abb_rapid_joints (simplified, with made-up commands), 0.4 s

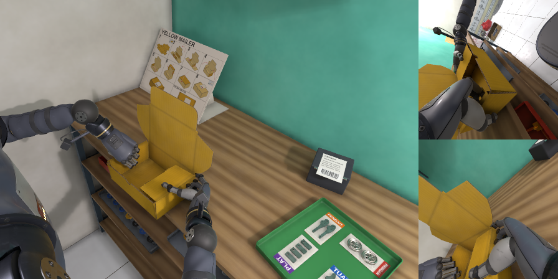R joints 18 27 -47 104 67 -19 56, 474 62 886, -10 99 -11, 99 9 -13, 70, tips 23 -10 123, 15 105 123, 6 44 74, -10 41 67, -22 39 59. L joints -7 52 -5 131 63 -67 -57, 402 247 848, 41 14 -90, -14 99 9, 9, tips 15 -24 124, 18 -48 120, 6 -47 64, -10 -43 56, -22 -41 51. Torso joints 676. Base. Camera 133 -424 1501, 53 59 -61, 77 -64 6
T_ROB_R: MoveAbsJ [17.7,27.5,-46.9,103.8,67.1,-18.6,56.3], v10, fine, tool0;
T_ROB_R: g_MoveTo 69.6;
T_ROB_R: Set_thumb [23.1,-9.8,122.8];
T_ROB_R: Set_index [15.3,105.5,123.4];
T_ROB_R: Set_middle [5.6,44.2,73.7];
T_ROB_R: Set_ring [-9.7,40.5,66.6];
T_ROB_R: Set_little [-21.6,39.3,59.3];
T_ROB_L: MoveAbsJ [-6.8,52.3,-5.0,130.7,63.0,-66.8,-56.9], v10, fine, tool0;
T_ROB_L: g_MoveTo 9.1;
T_ROB_L: Set_thumb [14.6,-23.6,124.2];
T_ROB_L: Set_index [18.2,-47.8,119.8];
T_ROB_L: Set_middle [6.2,-47.5,63.6];
T_ROB_L: Set_ring [-9.7,-43.1,56.1];
T_ROB_L: Set_little [-21.6,-41.5,51.2];
Set_torso [676.3];
Set_base [0.0,0.0,0.0];

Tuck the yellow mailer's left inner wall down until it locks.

T_ROB_R: MoveAbsJ [18.2,27.8,-48.3,102.7,69.2,-16.8,53.7], v20, fine, tool0;
T_ROB_R: g_MoveTo 65.8;
T_ROB_R: Set_thumb [9.8,-6.3,122.7];
T_ROB_R: Set_middle [6.6,43.2,74.7];
T_ROB_R: Set_ring [-9.8,40.6,66.5];
T_ROB_R: Set_little [-21.4,39.3,59.3];
T_ROB_L: MoveAbsJ [-5.6,52.1,-6.2,130.7,62.0,-67.6,-56.2], v20, fine, tool0;
T_ROB_L: g_MoveTo 37.4;
T_ROB_L: Set_thumb [15.4,-9.7,124.0];
T_ROB_L: Set_index [15.5,-80.4,125.0];
T_ROB_L: Set_middle [6.3,-44.2,70.4];
T_ROB_L: Set_ring [-9.7,-40.7,61.8];
T_ROB_L: Set_little [-21.2,-39.8,56.0];
